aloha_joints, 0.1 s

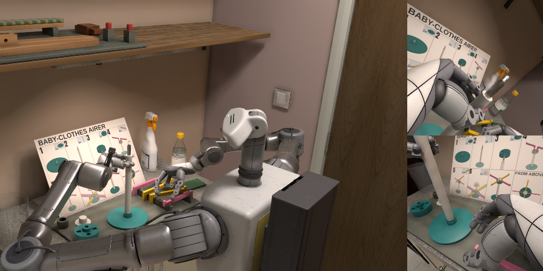R joints 38 84 -42 124 -94 33 -126, 488 -175 95, -10 64 -76, 99 15 0, 44, tips 14 21 134, 26 81 135, 6 81 135, -11 43 71. L joints 57 51 -41 113 -107 33 -92, 559 -45 242, -15 -94 -29, -99 15 1, 17, tips 16 -33 134, 26 -65 136, 6 -67 135, -11 -47 60. Torso joints 637. Base. Camera -482 1005 922, 53 -77 -36, -80 -59 8
[0.998, 0.896, -0.719, 1.968, -1.871, 0.582, -1.610, 0.16, 0.016, -0.033, 0.134, 0.026, -0.065, 0.136, 0.006, -0.067, 0.135, -0.011, -0.047, 0.060, 0.671, 1.470, -0.741, 2.171, -1.636, 0.579, -2.208, 0.42, 0.014, 0.021, 0.134, 0.026, 0.081, 0.135, 0.006, 0.081, 0.135, -0.011, 0.043, 0.071, 0.637, 0.000, 0.000, 0.000]

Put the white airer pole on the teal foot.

[0.996, 0.897, -0.717, 1.972, -1.880, 0.585, -1.601, 0.02, 0.016, -0.045, 0.130, 0.025, -0.058, 0.134, 0.006, -0.061, 0.133, -0.011, -0.047, 0.060, 0.672, 1.469, -0.741, 2.171, -1.636, 0.580, -2.207, 0.42, 0.014, 0.021, 0.134, 0.026, 0.081, 0.135, 0.006, 0.082, 0.135, -0.011, 0.043, 0.072, 0.637, 0.000, 0.000, 0.000]
